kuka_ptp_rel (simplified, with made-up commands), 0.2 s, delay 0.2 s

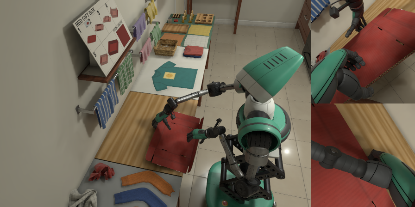R joints 61 21 -60 73 44 -66 20, 604 -59 12, -13 -7 -99, 91 39 -15, 66, tips 122 1 31, 23 80 105, 4 84 111, -13 78 106, -32 97 106. L joints 2 25 -43 141 -15 -83 38, 355 47 59, 17 -3 -98, -97 17 -18, 57, tips 15 -10 124, 21 -82 125, 3 -83 125, -13 -83 122, -27 -85 110. Torso joints 254. Base. Camera 289 1028 1303, 23 -70 -68, -96 -26 -6

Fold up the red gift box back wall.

R: PTP_REL {A1 0.00, A2 -0.01, A3 0.01, A4 -0.08, A5 0.04, A6 0.04, A7 -0.06}
R: GRIP(65.6)
L: PTP_REL {A1 3.28, A2 1.33, A3 4.44, A4 -2.32, A5 11.30, A6 0.83, A7 -7.38}
L: GRIP(57.5)
